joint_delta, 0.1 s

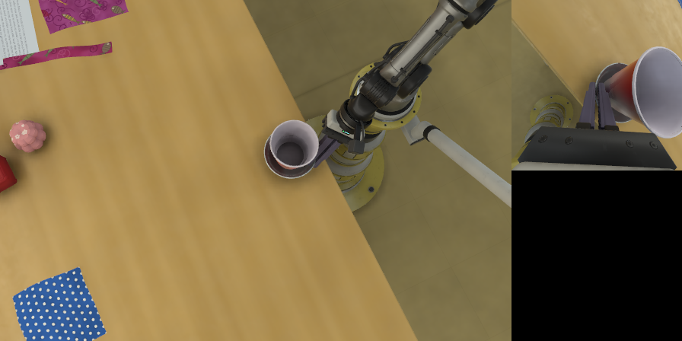R joints -19 -51 52 131 -5 11 153, 254 84 35, 57 18 -80, 67 -67 33, 5. Camera 475 240 1125, -9 -17 -98, -90 43 0

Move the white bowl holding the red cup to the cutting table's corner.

R500500500500500501500495
